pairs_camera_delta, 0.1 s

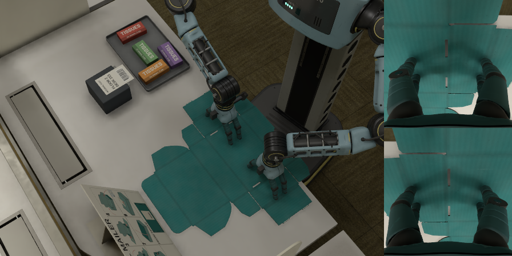R 106 -11 1780, 2 49 87, 57 71 -41, 112, tips 19 -66 131, 19 67 131, -19 67 131, -19 -66 131. L 242 160 1682, 1 49 87, 57 71 -41, 112, tips 19 67 131, 19 -66 131, -19 -66 131, -19 67 131. Base. Camera 2316, -2 -49 -87

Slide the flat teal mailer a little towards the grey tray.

R: position x=-6 y=-7 z=+9 rotation rx=+0.1 ry=+0.2 rz=-0.1 thumb thumb_x=+0 thumb_y=+0 thumb_z=+0 index index_x=+0 index_y=-1 index_z=+1 middle middle_x=+0 middle_y=-1 middle_z=+1 ring ring_x=+0 ring_y=+0 ring_z=+0 | L: position x=-5 y=-7 z=+8 rotation rx=-0.1 ry=+0.3 rz=-0.1 thumb thumb_x=+0 thumb_y=-1 thumb_z=+1 index index_x=+0 index_y=+0 index_z=+0 middle middle_x=+0 middle_y=+0 middle_z=+0 ring ring_x=+0 ring_y=-1 ring_z=+1 | base forward=+0 left=+0 turn_left=+0.0
